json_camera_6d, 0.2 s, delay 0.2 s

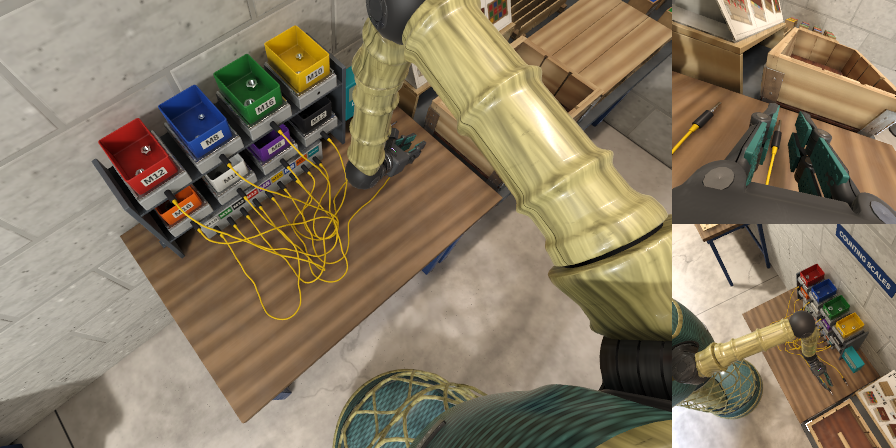R 216 -218 1097, 65 -39 65, 69 66 -30, 25. Camera 984, -2 -40 -92
{"arm": {"position": [0.216, -0.218, 1.097], "rotation": [0.305, -0.643, -0.702, 0.693, 0.656, -0.300], "gripper": 0.025}}

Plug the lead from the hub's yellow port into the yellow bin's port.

{"arm": {"position": [0.224, -0.219, 1.115], "rotation": [0.305, -0.644, -0.702, 0.693, 0.656, -0.300], "gripper": 0.025}}
